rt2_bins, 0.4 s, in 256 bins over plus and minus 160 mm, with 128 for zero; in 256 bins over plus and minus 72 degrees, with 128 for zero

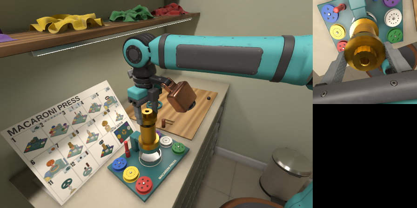R 584 20 231, 0 0 -100, -24 -97 0, 67. Camera 337 404 559, 41 -75 -52, -89 -46 -4

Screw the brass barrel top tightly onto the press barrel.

0 128 128 127 128 128 128 124
